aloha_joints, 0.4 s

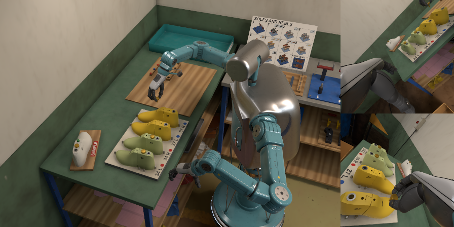R joints 86 60 -62 112 78 -71 17, 531 -232 984, 0 1 -100, 83 55 0, 15, tips 15 32 124, 24 62 125, 6 63 125. L joints 33 79 -3 122 89 -74 4, 449 350 997, 0 0 -100, -87 50 0, 96, tips 15 12 123, 21 -106 124, 4 -106 125. Torso joints 235. Base. Camera 570 1283 2246, -5 -74 -67, -100 10 -3
[0.568, 1.387, -0.052, 2.121, 1.552, -1.296, 0.070, 1.00, 0.015, 0.012, 0.123, 0.021, -0.106, 0.124, 0.004, -0.106, 0.125, 1.494, 1.047, -1.077, 1.958, 1.363, -1.236, 0.296, 0.16, 0.015, 0.032, 0.124, 0.024, 0.062, 0.125, 0.006, 0.063, 0.125, 0.235, 0.000, 0.000, 0.000]

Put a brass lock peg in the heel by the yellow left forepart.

[0.567, 1.389, -0.049, 2.122, 1.554, -1.295, 0.070, 1.00, 0.015, 0.012, 0.123, 0.021, -0.106, 0.124, 0.004, -0.106, 0.125, 1.553, 0.800, -1.146, 1.965, 1.273, -1.285, 0.431, 0.00, 0.015, 0.039, 0.122, 0.024, 0.058, 0.124, 0.006, 0.060, 0.124, 0.234, 0.000, 0.000, 0.000]
